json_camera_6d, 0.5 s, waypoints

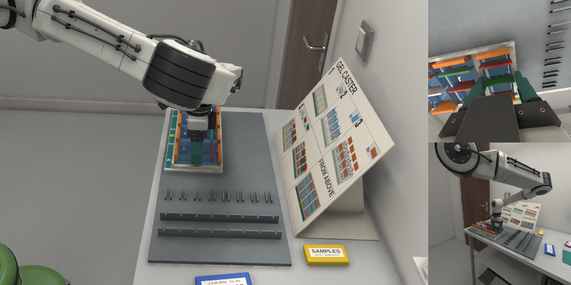R -46 23 1119, -5 83 55, 0 55 -83, 66. Base. Camera 707, 5 -82 -57
{"arm": {"position": [-0.046, 0.023, 1.119], "rotation": [0.999, 0.039, 0.032, 0.005, 0.554, -0.832], "gripper": 0.066}, "base": [0.000, 0.000, 0.000]}

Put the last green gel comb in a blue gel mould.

{"arm": {"position": [-0.037, -0.032, 1.112], "rotation": [0.999, 0.040, 0.031, 0.004, 0.562, -0.827], "gripper": 0.080}, "base": [0.000, 0.000, 0.000]}
